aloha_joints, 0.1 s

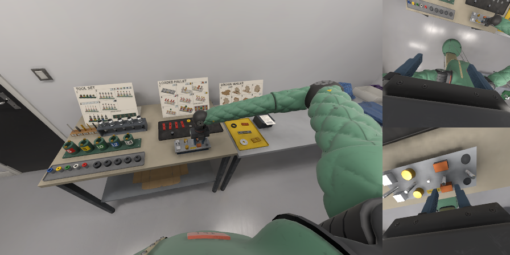R joints 84 44 -110 116 -106 70 -105, 641 -153 80, 0 0 -100, 1 -100 0, 40. L joints 161 54 -105 112 -34 113 -116, 420 263 870, 0 0 -100, 0 -100 0, 110. Torso joints 829. Base. Head -10 45. Camera 142 -13 740, 69 -12 -71, -17 -98 0
[2.811, 0.935, -1.840, 1.949, -0.602, 1.969, -2.019, 1.00, 1.463, 0.773, -1.924, 2.021, -1.843, 1.220, -1.840, 0.36, 0.829, 0.000, 0.000, 0.000, -0.175, 0.784]

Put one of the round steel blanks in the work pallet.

[2.809, 0.934, -1.841, 1.947, -0.603, 1.968, -2.021, 1.00, 1.468, 0.749, -1.901, 1.929, -1.793, 1.224, -1.919, 0.36, 0.829, 0.000, 0.000, 0.000, -0.175, 0.784]
